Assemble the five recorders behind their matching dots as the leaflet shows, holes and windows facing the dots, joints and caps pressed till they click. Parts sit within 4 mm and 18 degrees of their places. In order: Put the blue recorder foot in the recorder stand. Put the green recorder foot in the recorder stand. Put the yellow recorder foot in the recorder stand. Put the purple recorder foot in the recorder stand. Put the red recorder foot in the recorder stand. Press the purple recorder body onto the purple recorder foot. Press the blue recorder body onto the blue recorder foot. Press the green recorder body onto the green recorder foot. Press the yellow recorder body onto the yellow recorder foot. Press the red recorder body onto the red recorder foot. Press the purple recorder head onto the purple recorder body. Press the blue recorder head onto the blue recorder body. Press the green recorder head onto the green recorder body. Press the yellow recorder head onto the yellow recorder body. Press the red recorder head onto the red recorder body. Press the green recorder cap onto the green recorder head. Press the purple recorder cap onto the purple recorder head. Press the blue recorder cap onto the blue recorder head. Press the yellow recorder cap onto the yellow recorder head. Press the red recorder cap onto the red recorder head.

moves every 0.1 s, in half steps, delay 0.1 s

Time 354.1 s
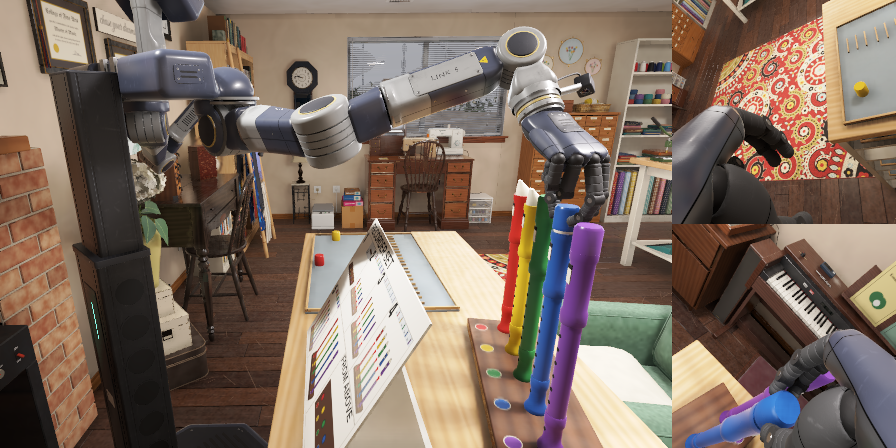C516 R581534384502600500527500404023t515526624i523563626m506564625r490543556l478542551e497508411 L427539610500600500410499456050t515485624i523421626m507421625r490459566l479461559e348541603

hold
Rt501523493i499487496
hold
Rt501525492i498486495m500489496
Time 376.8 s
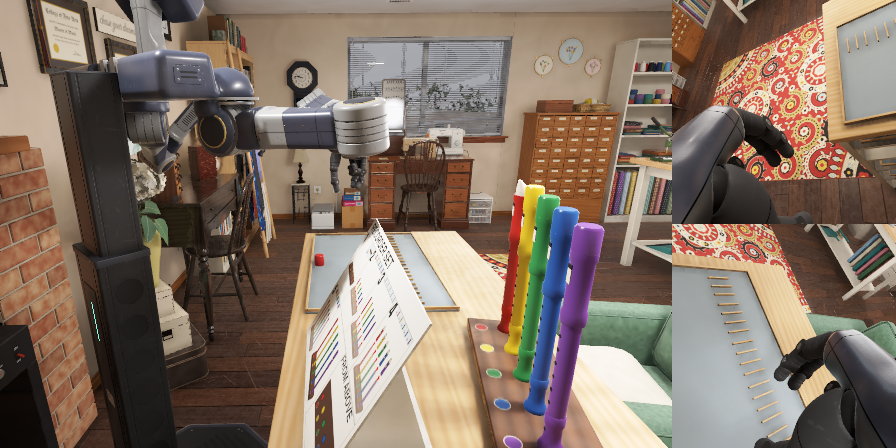C516 R507554525500600500575500566052t515513624i524580625m506581625r490540566l478539559e512507430 L427539610500600500410499456050t515485624i523421626m507421625r490459566l479461559e348541603

R451592556501494499500e529550588
R454596553501496499500e521558588
R457596550500496500500e511560584
R459600547500496500500e503564575
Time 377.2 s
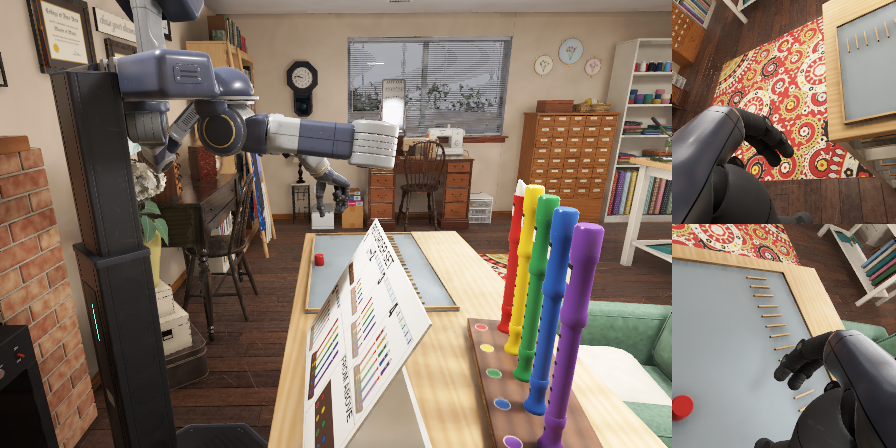C516 R497575538500600500572500569052t515513624i524580625m506581625r490540566l478539559e519517449 L427539610500600500410500456050t515485624i523421626m507421625r490459566l479461559e347541603

R462602544500496500500e494566566
R468594536500496500500e488564551
R477582525e485552536
R486564514e488536522
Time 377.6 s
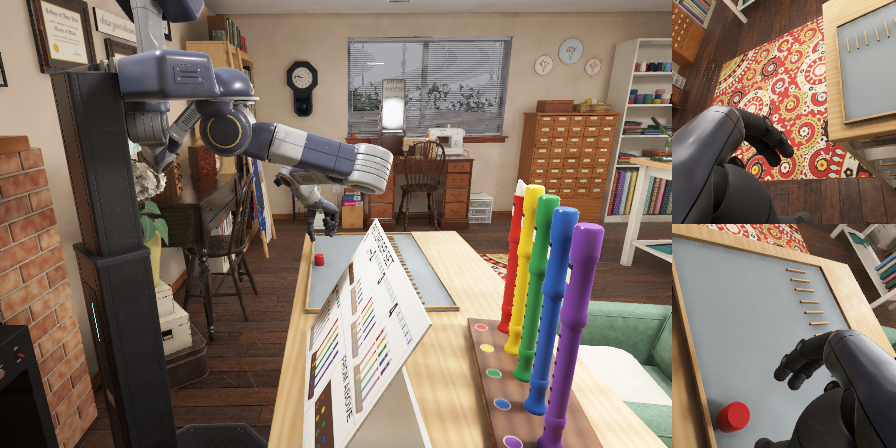C516 R489597547500600499570501572052t515513624i524580625m506581625r490540566l478539559e518531464 L427539611500600500410499456050t515485624i523421626m507421625r490459566l479461559e347541603

R491544505503500500500e491524511
R496522501e494514503
hold
hold
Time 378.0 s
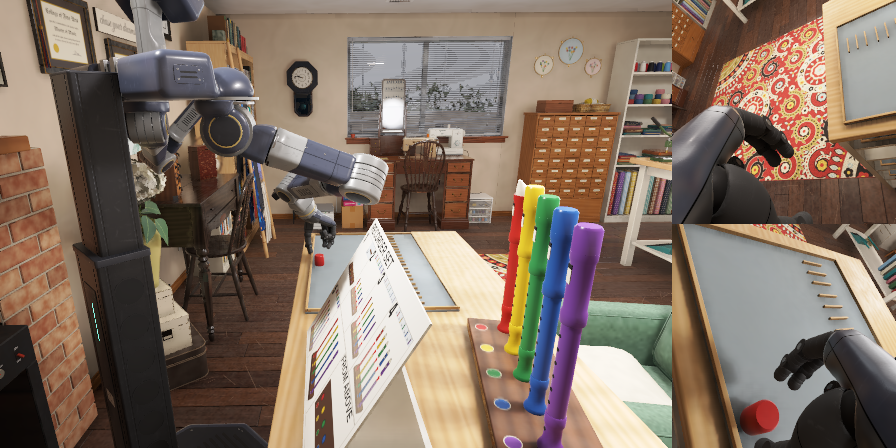C516 R487605549500600500570500572052t515513624i524580625m506581625r490540566l478539559e516537468 L427539611500600500410500456050t515485624i523421626m507421625r490459566l479461559e347541603

hold
hold
hold
R503498497
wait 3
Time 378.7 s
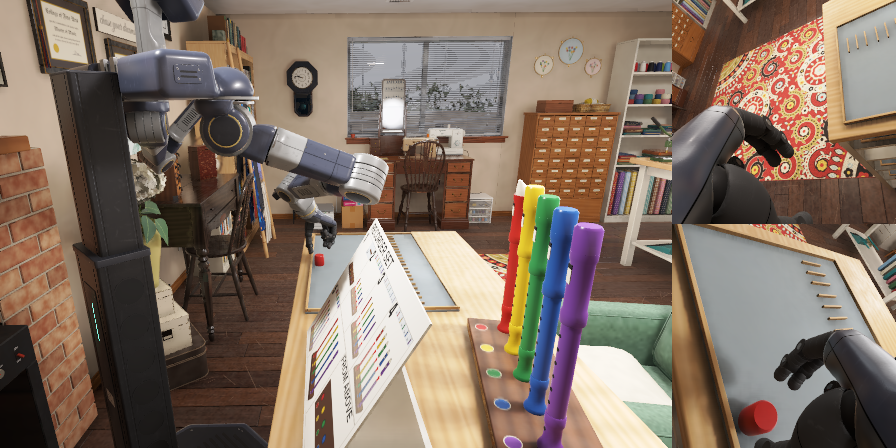C516 R488605549500600501570500572052t515513624i524580625m506581625r490540566l478539559e516537467 L427539611500600500410500456050t515485624i523421626m507421625r490459566l479461559e347541603

R500514497t500505500i500495500m500495500
R500528497499498499500
R500534497t500505500i500495500m500495500
R500532497500500500500t500504500i500495500m500495500
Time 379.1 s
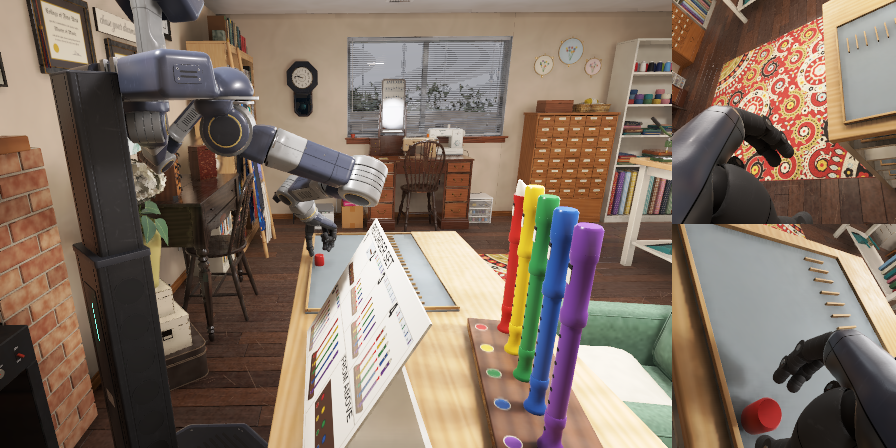C516 R488608549500600500569500572045t515516625i524577625m506577625r490540566l478539559e515539467 L427539611500600500410500456050t515485624i523421626m507421625r490459566l479461559e347541603

R500524497t500504500i500495500m500496500
R499514496t500504500i500495500m500495500
R499508499t500505500i500495500m500496500
Rt500505500i500494500m500496500
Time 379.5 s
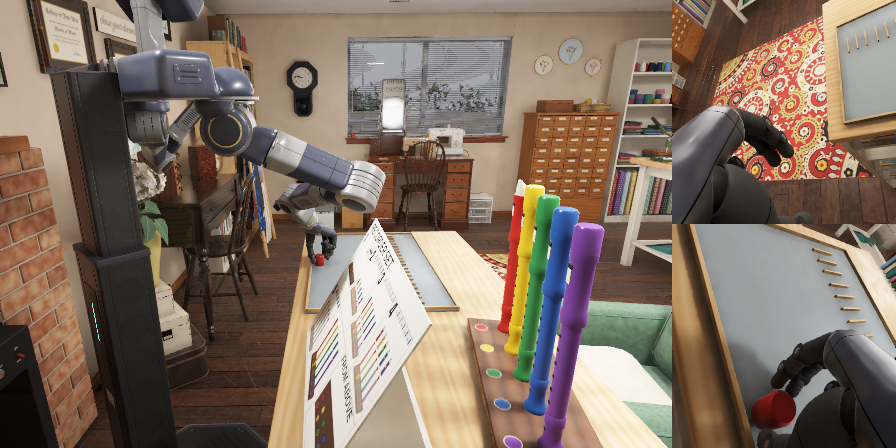C516 R488614548500600500569500572034t515521625i524570625m506571625r490540566l478539559e514542467 L427539611500600500410500456050t515485624i523421626m507421625r490459566l479461559e347541603

R499502499t500505500i500494500m500496500
Rt500505500i500494500m500496500
Rt500500499i500500499m500496500
R500498497t500502499i499497499m501500500
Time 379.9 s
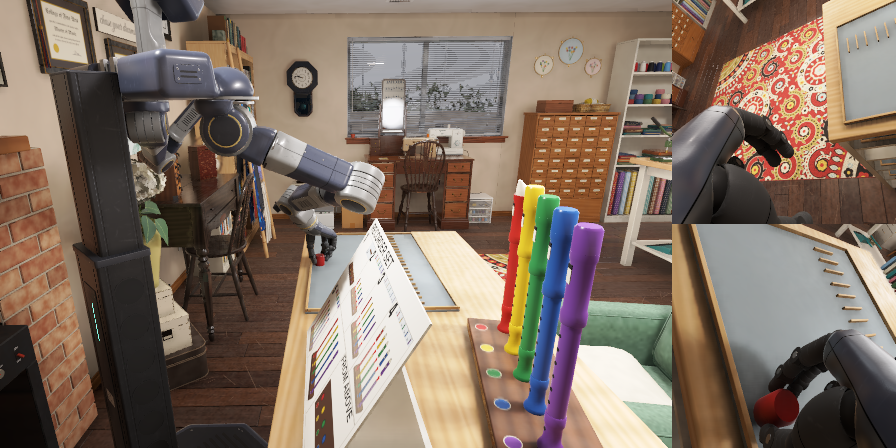C516 R488614548500600500569500572026t515525625i524565626m506566625r490540566l478539559e514542467 L427539611500600500410500456050t515485624i523421626m507421625r490459566l479461559e347541603

Rt501511498i499493499m500497499r500500499l501500499e503492506
R499496499t502520495i498490497m500494497r500500497l501500497
R499492499t502522494i498488497m499491497
R499484499i498488496m499491496r500500497l501500497
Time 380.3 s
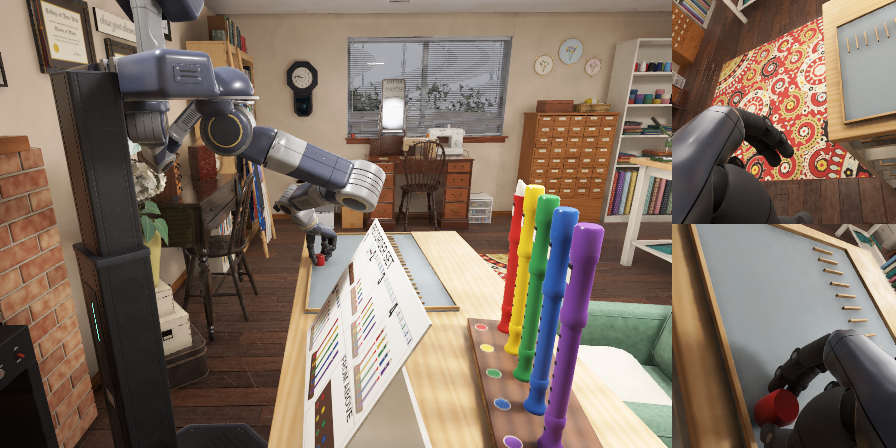C516 R488614548500600500569500572024t515526624i524565626m506565625r490540565l479539558e514541467 L427539611500600500410500456050t515485624i523421626m507421625r490459566l479461559e347541603

R500472497r500500497
R500460497r500500497l500500498
R500450497t503521494m500492497r500500497l500500498
R499444499e511472503
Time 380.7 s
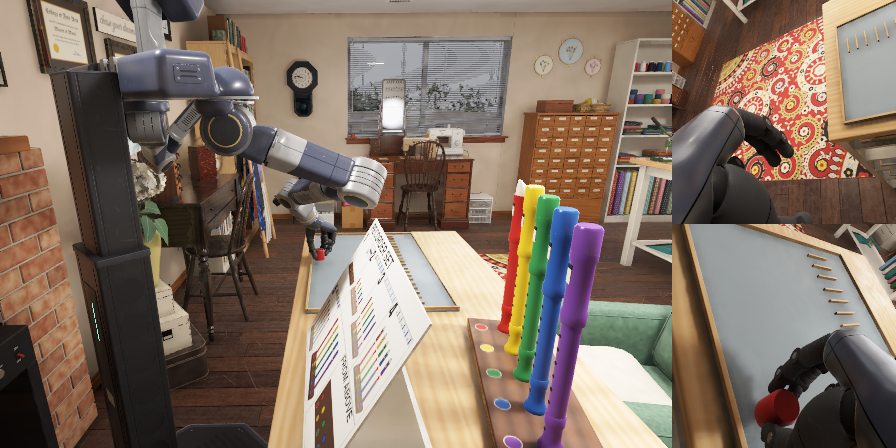C516 R488608548500600500569500572023t514526624i524564626m505564624r491540561l479539555e515539467 L427539611500600500410500456050t515485624i523421626m507421625r490459566l479461559e347541603

R499454499r500501497l500501498e511472506
R499468499
R499482499
Rr499501499l500501499
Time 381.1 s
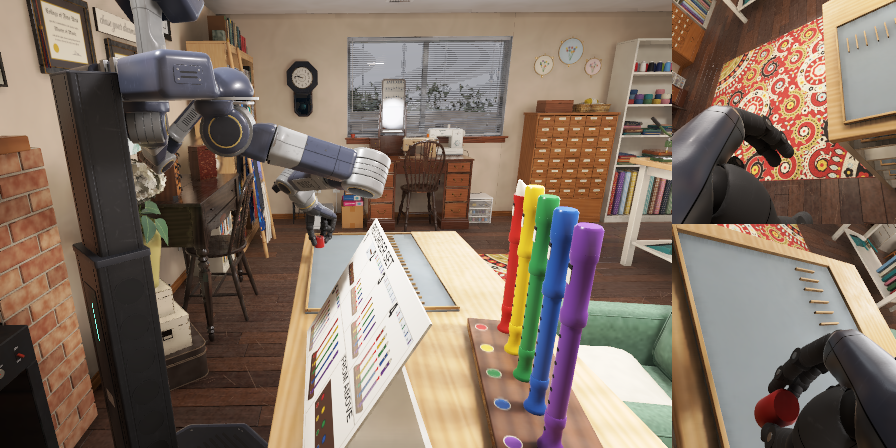C516 R488599548500600500569500572023t515526624i524564626m506564624r491540558l479540552e517534467 L427539611500600500410500456050t515485624i523421626m507421625r490459566l479461559e347541603

hold
hold
Rr500502499l500501499
hold
hold
R500500497
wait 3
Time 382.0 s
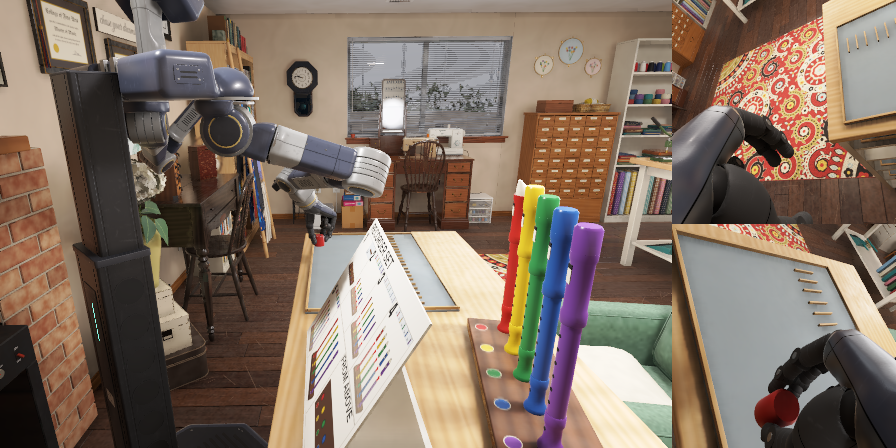C516 R488598548500600500569500572023t515526624i524564626m506564624r490543556l478542551e517534467 L427539611500600500410500456050t515485624i523421626m507421625r490459566l479461559e347541603

R512484486500502500500
R526466472499504501500
R545452457499506501500
R558444445499508501500e506446422
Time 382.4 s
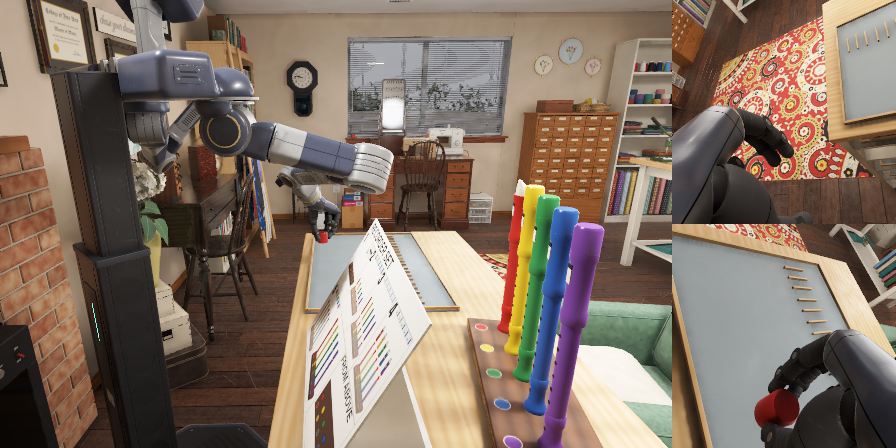C516 R492593544499600499571501571023t515526624i524564626m506564624r490543556l478542551e518531463 L427539611500600500410500456050t515485624i523421626m507421625r490459566l479461559e347541603

R568440432499510501500e496438409
R574438427497512500500e487440399
R576440427497512500500e477438398
R578444425499510501500e464438402
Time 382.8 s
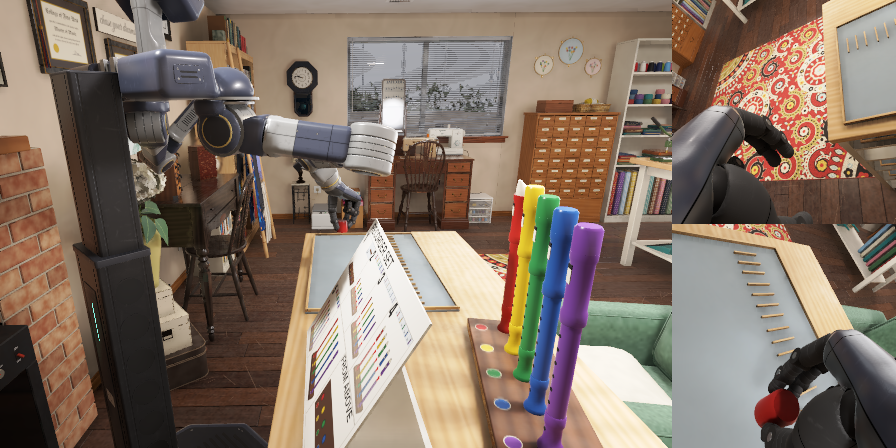C516 R508580530499600498576502564023t515526624i524564626m506564624r490543556l478542551e517519443 L427539610500600500410500456050t515485624i523421626m507421625r490459566l479461559e347541603

R579446424499510501500
R579446424499512501500
R579446424499512501500e448458425
R581448422500512500500e448464440
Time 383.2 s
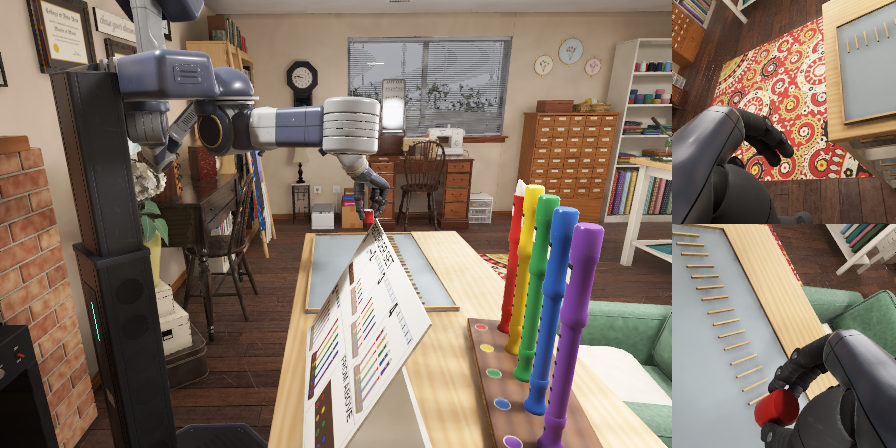C516 R525568513498600497582503558023t515526624i524564626m506564624r490543556l478542551e507507422 L427539610500600500410500456050t515485624i523421626m507421625r490459566l479461559e347541603

R581450422500512500500e450472448
R579450421500512500500t504523493i498488496e456480459
R579450421501512499500t504524493i498487496e461484468
R579450421501510499500t504524492m500491497e469490477
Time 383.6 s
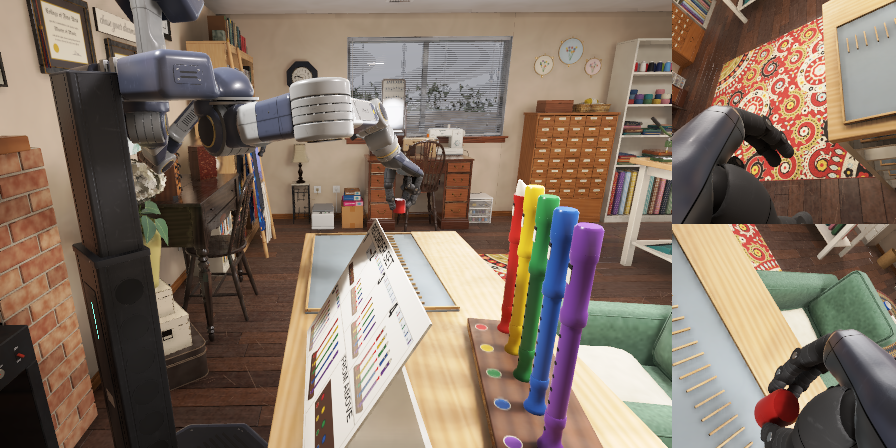C516 R543557496497600498587504550023t515526624i524564626m506564624r490543556l478542551e495500410 L427539610500600500410500456050t515485624i523421626m507421625r490459566l479461559e347541603

R579450421501510499500t503524492e476496481
R579450421501512499500e485494490
R578450420501512499500e492496494
R577450421503512497500e499500499
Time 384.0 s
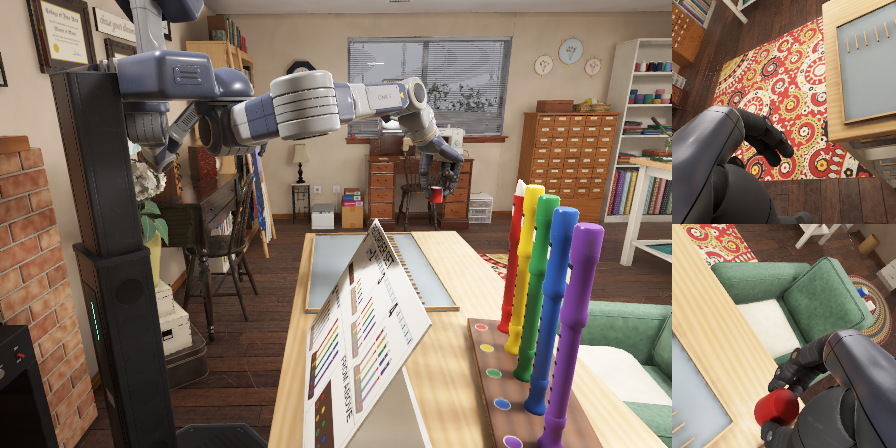C516 R561546478498600499590502543022t515527624i524565626m506565625r490543556l478542551e490499406 L427539610500600500410500456050t515485624i523421626m507421625r490459566l479461559e347541603

R575448420503512497500e503494503
R574448418504512499500e508490509
R572442419503510497500
R568442421503510497500
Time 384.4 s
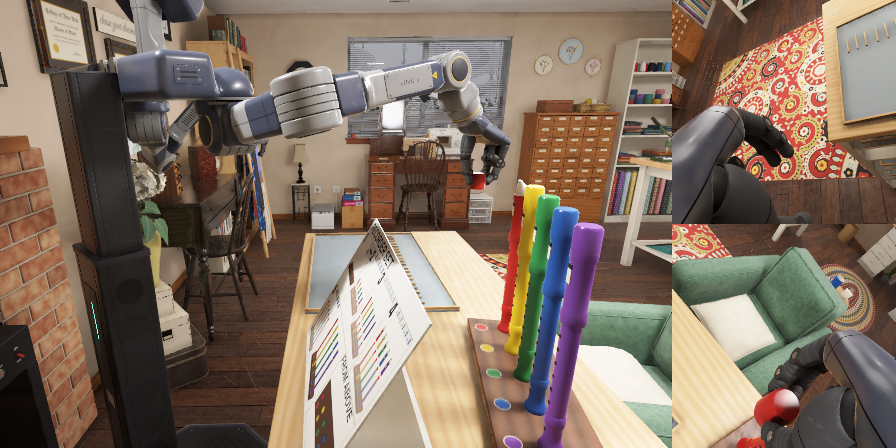C516 R578535460499600503594500535022t515527624i524565626m506565625r490543556l478542551e490498406 L427539610500600500410500456050t515485624i523421626m507421625r490459566l479461559e347541603

R560446426503512497500
R548456437503510497500e519486520
R529482455
R512504472
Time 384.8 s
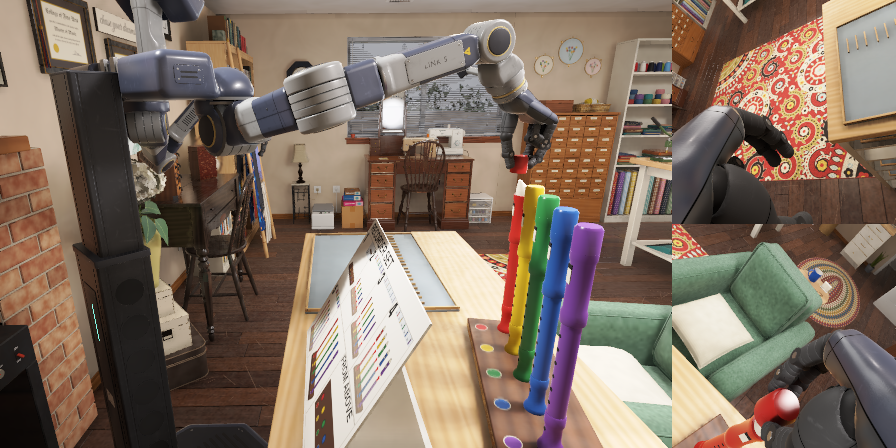C516 R591525445500600505596498528022t515527624i524565626m506565625r490543556l478542551e495496410 L427539610500600500410499456050t515485624i523421626m507421625r490459566l479461559e347541603

R502510487499502499500
R499502496
hold
hold
hold
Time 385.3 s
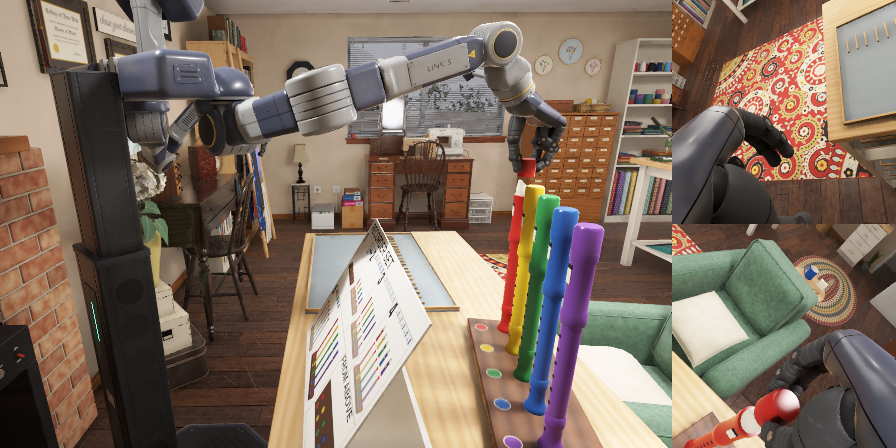C516 R592526443501600505596498527022t515527624i524565626m506565625r490543556l478542551e495497410 L427539610500600500410499456050t515485624i523421626m507421625r490459566l479461559e347541603

hold
R496496501
hold
R496496501
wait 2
R496502498
R496508498
